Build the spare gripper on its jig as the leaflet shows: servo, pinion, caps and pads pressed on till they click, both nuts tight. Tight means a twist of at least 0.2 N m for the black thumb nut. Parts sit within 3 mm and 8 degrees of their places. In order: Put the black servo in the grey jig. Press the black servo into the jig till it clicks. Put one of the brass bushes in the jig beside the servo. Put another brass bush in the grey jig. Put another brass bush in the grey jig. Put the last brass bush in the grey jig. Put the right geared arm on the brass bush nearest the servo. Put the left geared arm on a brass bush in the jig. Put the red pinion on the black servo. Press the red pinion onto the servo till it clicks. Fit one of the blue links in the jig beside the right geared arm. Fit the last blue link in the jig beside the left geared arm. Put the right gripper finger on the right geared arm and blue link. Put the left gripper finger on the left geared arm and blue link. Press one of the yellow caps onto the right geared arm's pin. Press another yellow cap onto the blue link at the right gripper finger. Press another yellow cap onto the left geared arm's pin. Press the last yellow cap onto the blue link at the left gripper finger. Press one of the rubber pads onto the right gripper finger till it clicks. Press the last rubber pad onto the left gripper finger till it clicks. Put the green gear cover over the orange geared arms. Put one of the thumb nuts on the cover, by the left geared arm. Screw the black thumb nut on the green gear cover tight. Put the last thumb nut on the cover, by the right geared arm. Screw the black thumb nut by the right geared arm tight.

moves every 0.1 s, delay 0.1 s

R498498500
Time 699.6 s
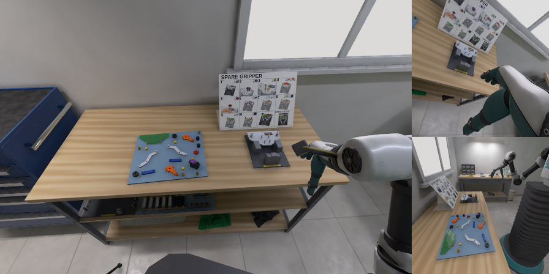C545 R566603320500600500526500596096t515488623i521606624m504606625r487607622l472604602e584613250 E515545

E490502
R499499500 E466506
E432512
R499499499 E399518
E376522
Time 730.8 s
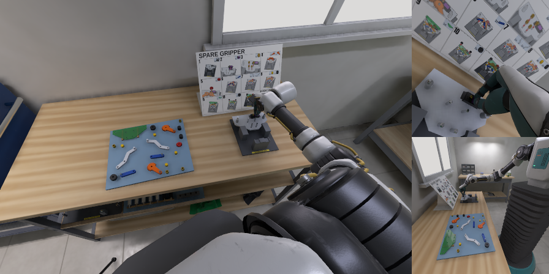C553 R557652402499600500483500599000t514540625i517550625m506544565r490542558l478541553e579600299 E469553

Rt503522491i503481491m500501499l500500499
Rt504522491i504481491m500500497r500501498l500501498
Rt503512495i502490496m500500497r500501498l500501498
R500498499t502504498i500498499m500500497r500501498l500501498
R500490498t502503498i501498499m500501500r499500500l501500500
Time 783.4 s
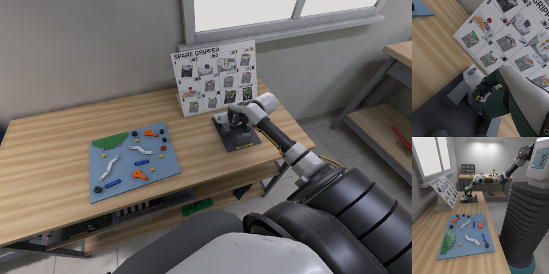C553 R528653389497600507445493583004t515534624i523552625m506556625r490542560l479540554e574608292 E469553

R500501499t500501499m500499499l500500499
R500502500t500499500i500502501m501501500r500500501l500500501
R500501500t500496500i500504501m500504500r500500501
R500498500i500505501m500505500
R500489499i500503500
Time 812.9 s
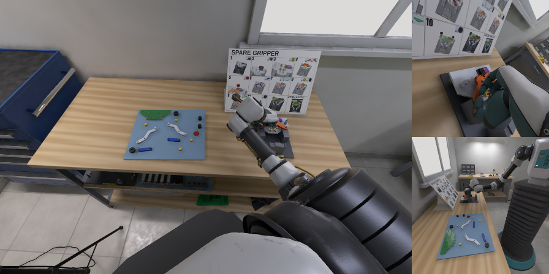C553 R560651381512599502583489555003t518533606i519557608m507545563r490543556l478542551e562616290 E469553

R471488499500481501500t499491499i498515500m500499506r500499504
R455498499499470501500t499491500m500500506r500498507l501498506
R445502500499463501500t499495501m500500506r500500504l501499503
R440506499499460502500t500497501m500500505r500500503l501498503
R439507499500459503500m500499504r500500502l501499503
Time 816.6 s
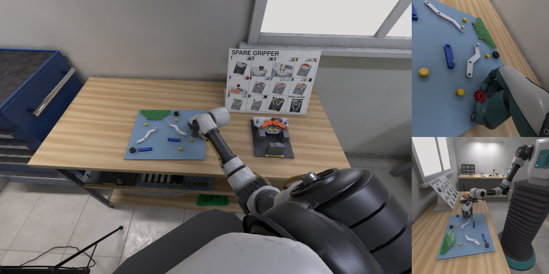C553 R486669382497600503431496573012t517527607i517565608m507543574r490540566l479539559e531623289 E469553

Rt501509496i502491495
R499495499t501508497m500500497r500500497l501500497
R499490499t501509497i502489496m500500497r500500497l501500497
R500480499m500500497
R500474499m500500497r500500497l500500498
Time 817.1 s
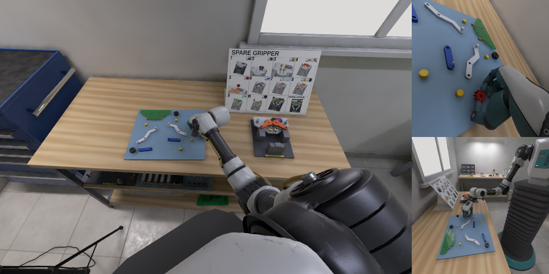C553 R486665382497600503431496573011t518527607i518564608m507543569r490540561l479539555e532623289 E469553

R500480499m500500497l500500498
Rt500510495m500500497r500501497l500500498
hold
Rm500501498r500501498l500501498
hold
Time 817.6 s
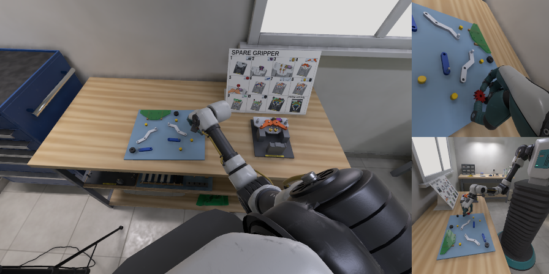C553 R486661382497600503431496573011t517528607i518564609m507544564r490541558l479540552e532623290 E469553

hold
R499498499i502489494m500501498r500501499l500501499
R499497499
hold
Rr499501499l500501500
hold
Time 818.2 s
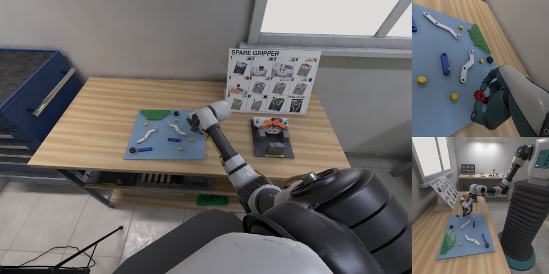C553 R486660382497600503431496573012t517528607i519564608m507545562r490542556l478542551e532623290 E469553

hold
R510495500500508500500
R521492502500518500500
R534489503500528500500
R540486504500534500500
R544485505500537500500
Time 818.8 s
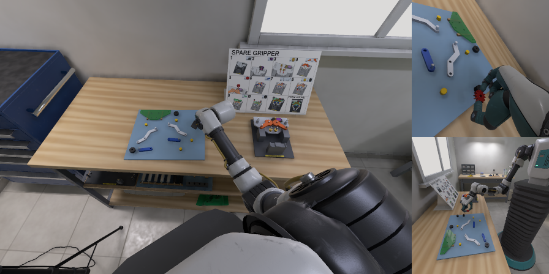C553 R496658383498600504454496589012t517528607i519564608m507545562r489542556l478542551e536624287 E469553

R544486505500538499500
R544487505500538499500
R544487505500538499500
R545487505500538499500
R544488506500538499500
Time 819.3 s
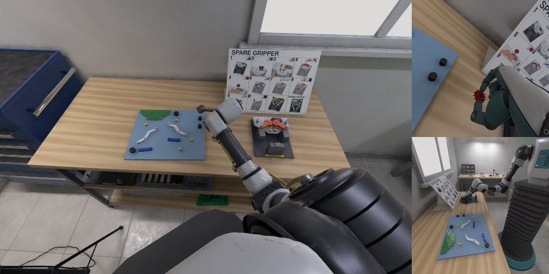C553 R520651386500600504524496597012t517528607i519564608m507545562r489542556l478542551e544623288 E469553

R544489506499538499500
R544489506499538499500
R544490505500537499500
R544491505500538499500
R544493505499538499500
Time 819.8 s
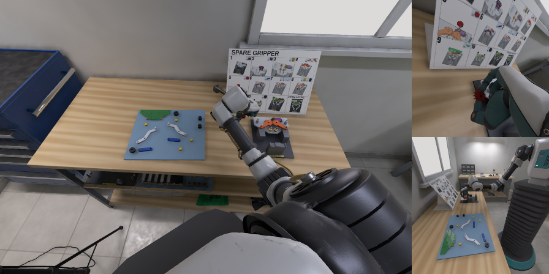C553 R541647389503600503574496567012t517528607i519564608m507545562r489542556l478542551e546619295 E469553

R544494505499538499500
R544497505499537500500
R545500505500538500500
R545503506500538499500
R543506505500537499500
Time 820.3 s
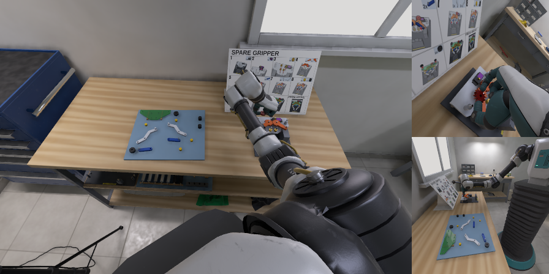C553 R566647392504600500600496500012t517528607i519564608m507545562r489542556l478542551e547607311 E469553

R536506504500531499500
R528507502500524500500
R516509500500514500500
R506510498
R499507498
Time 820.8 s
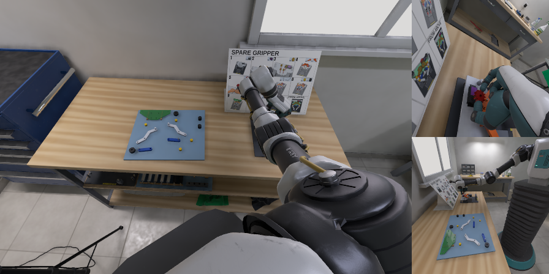C553 R578652393503600498593496464012t517528607i519564608m507545562r489542556l478542551e543597322 E469553

R499501498
hold
R500498498
Rt501509496r500501500
R500499498
R500500498500498499500
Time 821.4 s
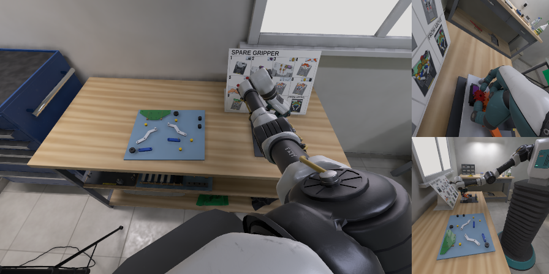C553 R578653393504600499594496465012t518528607i519564608m507545562r490543556l478542551e542597322 E469553

R500501498
R500501498
R500501498
R500501498
R499500498
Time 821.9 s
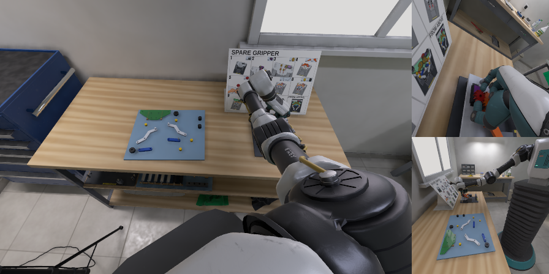C553 R578655393504600498594495467012t518527607i519564608m507545562r490543556l478542551e542597322 E469553

hold
hold
R500495498
R500492498
R500492498
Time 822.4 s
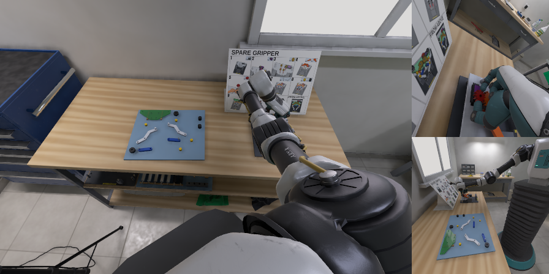C553 R578654393504600498594495467012t518527607i519564608m507545562r490543556l478542551e543597322 E469553

hold
hold
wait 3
R500497498
hold
hold
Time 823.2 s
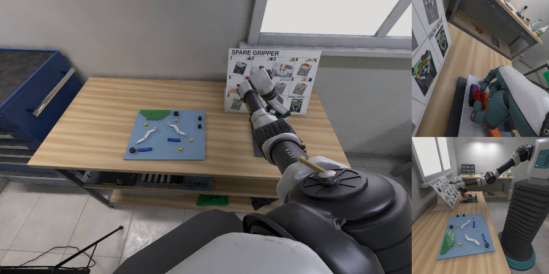C553 R578653393504600498594495466012t518527607i519564608m507545562r490543556l478542551e543597322 E469553

hold
R500499497500499501500
R500500497500498501500
R500501497
R499501498501499500500
R499501498
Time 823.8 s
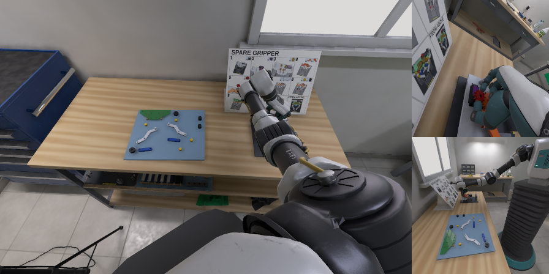C553 R578654393504600499595496468012t518527607i519564608m507545562r490543556l478542551e544599321 E469553

R499501499
R500501498
hold
hold
hold
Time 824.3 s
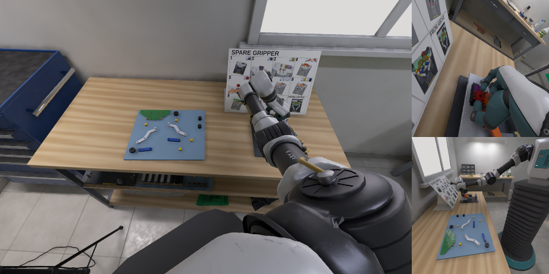C553 R578655393504600499595496469012t518527607i519564608m507545562r490543556l478542551e544599321 E469553

hold
R499498499t501508497i501492497
R499499499t500503499i500497499
Rt500499500i500501500
R500497498t500496501i500503500
R500492498t499495500i500504500
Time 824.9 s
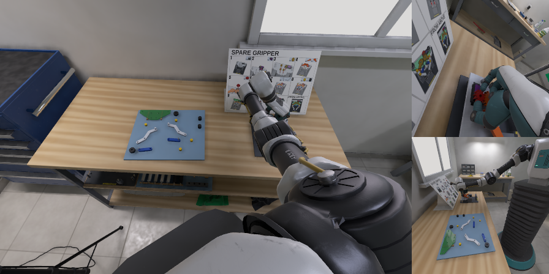C553 R578656393504600499595496469013t518527607i518565608m507545562r490543556l478542551e543598321 E469553

R500488498t499503499i499497499m500499512r500497510l501497508
R500489498t500509497i500492497m500498510r500497508l501497507
R500493498t501513495i501489495m500500504r500499503l501499503
Rt500503500i500496501m499500503r500500503l500500503
R500497499i500498502
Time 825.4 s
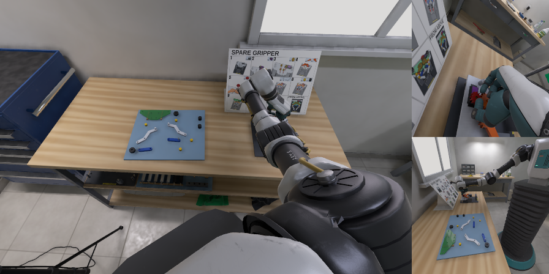C553 R578652393504600499595496469001t518534604i519558605m507544571r490540563l479539557e545599320 E469553

Rt500498502i500498502
Rt500502501i501496501
Rt500504500i501495500
Rt499504500i500495500
Rt500504500i500496500
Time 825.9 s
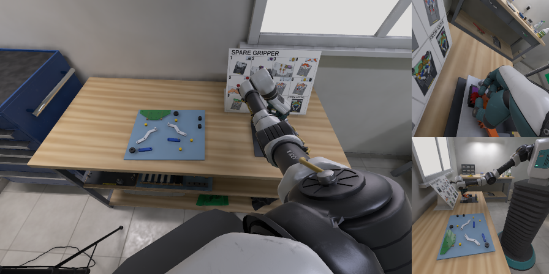C553 R579652393504600499595496469000t518535607i519554608m506543574r490540566l478539560e545599320 E469553

Rt500503500i500497500
Rt500503500
Rt500504500
Rt500505500
R499499498t500501499i500498499
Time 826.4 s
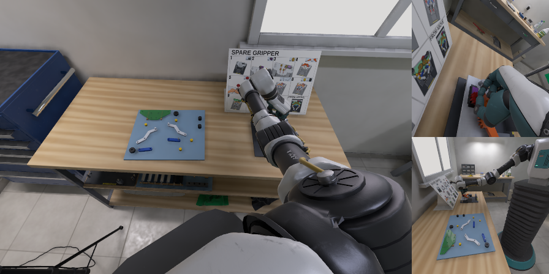C553 R579652393504600499595496469000t517539607i519552608m506543574r490540566l478539560e545599320 E469553

R499501498t501502498i501497498m500500498r500500498l501500498
R500503498m500500497r500500497l501500497
R500504498
R500504498t500502499m500500497r500500497l500500498
R499503499r500501498l500501498
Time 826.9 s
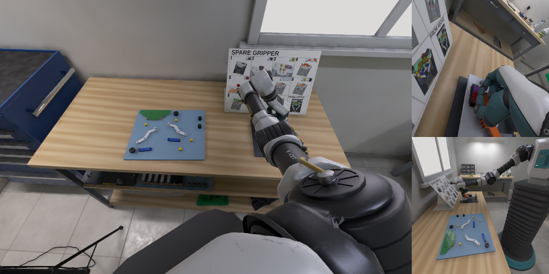C553 R579654393503600499595496469000t518540606i520551608m506543571r490540563l479539557e544599321 E469553

R499503499m500501498r500501498
R499505498t501506497i501494497
R499507498t501509495i501491495m500501498r500501498l500500498
R500509498499500500500t501510495i501491495m500500497r500501497l500501498
R500511498l500501498
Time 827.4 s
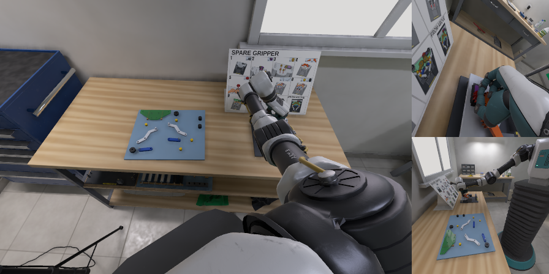C553 R579655394504600500595496468000t517540605i521550606m506544568r490541560l478540554e543598322 E469553

R499512497m500500497r500501497l500501498
R500499499500500500500m500500497l500501498
R500499499m500501498r500501498
Rm500501498
hold
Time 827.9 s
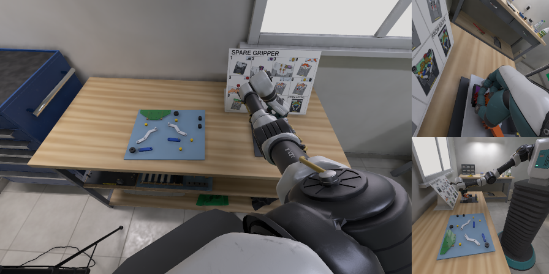C553 R579655394505600500595496468000t516541606i519550607m506545563r490543557l478542552e543597322 E469553

hold
hold
R499489498
R497480497500499500500
R487477495500493500500l500500499
R473484490500485500500
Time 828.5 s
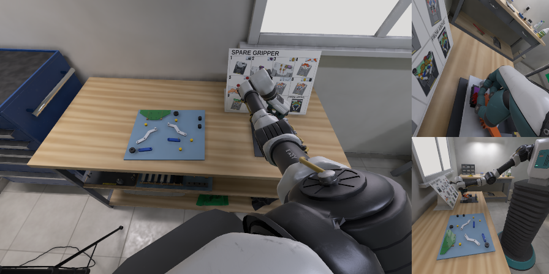C553 R579652394505600500595496469000t516541606i519550607m506545562r490543556l478542551e544598321 E469553

R459487486499476500500
R450488484499471500500
R446491483500469501500
R443496482500467501500
R443502483499467500500t502506497i501494497m500501498r500501498l500501499
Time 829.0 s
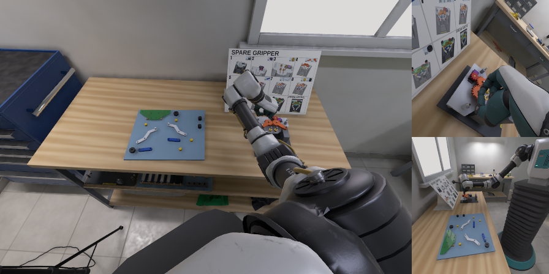C553 R558646388504600501600496508000t516541606i519550607m506545562r490543556l478542551e546611307 E469553

R443507483499467500500t501501499i500499499m500500499
R444512484500468500500m500499502r500500501l501499501
R445514483500468501500t501501499m500498504r500498503l501498503
R446516484500468501500t501501499i501499499m500499505r500498504l501498504
R447517484500469500500m500500502
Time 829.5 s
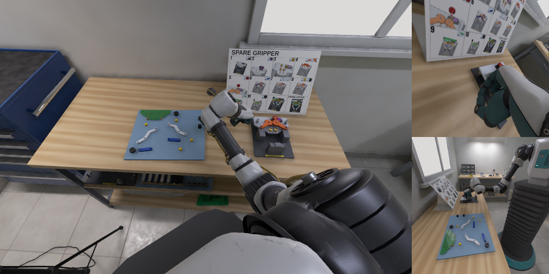C553 R530650381503600502579496561000t517540606i519551607m506544563r490543557l478541551e535623290 E469553

R454515486500473500500t500498500i500502500m500500502r500500502
R463512489500479500500t500493501i499509501m500500506r500498503l500500503
R478507493500487501500t500489502i498514501r500497504l500500503
R491502497t500490500i498512500m500500506r500498504l500500503
Rm500500504
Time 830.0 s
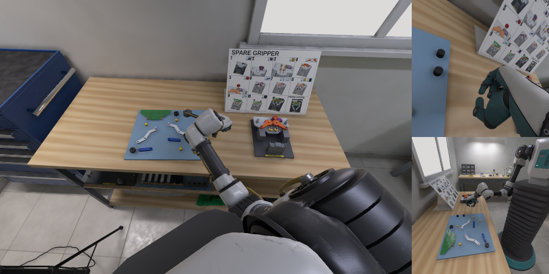C553 R509657375502600503546496589007t517531607i519562608m506544571r490539562l478540556e526627278 E469553

Rr500500502l500500502
Rm500500501r500501501
Rr500501502l501499502
hold
R499499500t500501500
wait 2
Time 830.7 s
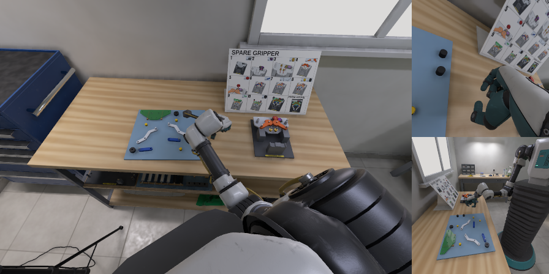C553 R509658375502600503546496589012t517528606i518566608m506544574r490540566l479540560e526627278 E469553

hold
B500500503
B500500511
B500500524
B500500539
B500500552
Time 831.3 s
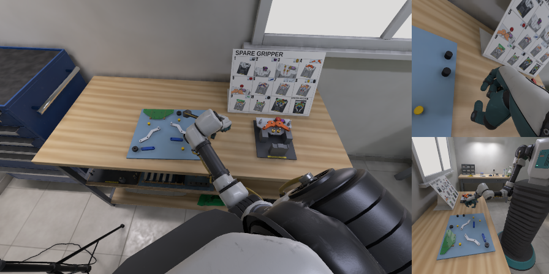C553 R509658375502600503546496589012t517528606i518566608m506544574r490540566l479540560e525627278 E469553

B500500563
R499499499 B500500570
B500500577
B500500579
B500500580
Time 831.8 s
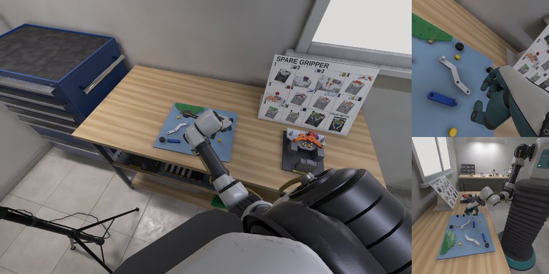C553 R509658375502600503546496589012t517528606i518566608m506544574r490540566l479540560e525627278 E469553

B500500577
B500500572
B500500563
B500500553
B500500540
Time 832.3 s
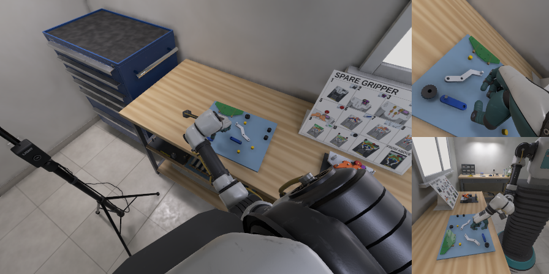C553 R509658375502600503546496589012t517528606i518566608m506544574r490540566l479540560e525627279 E469553

B500500527
B500500512
hold
hold
R501500499 B500500500
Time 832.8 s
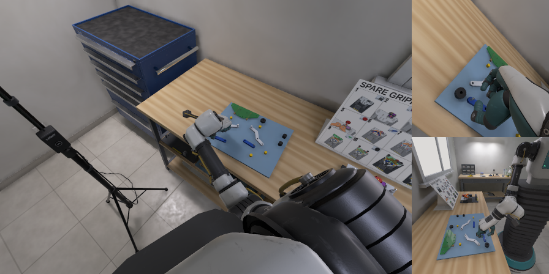C553 R509658375502600503546496589012t517528606i518566608m506544574r490540566l479540560e526627278 E469553

R502503499501500500500
R502505499
R501505499
R500505499
R499506499
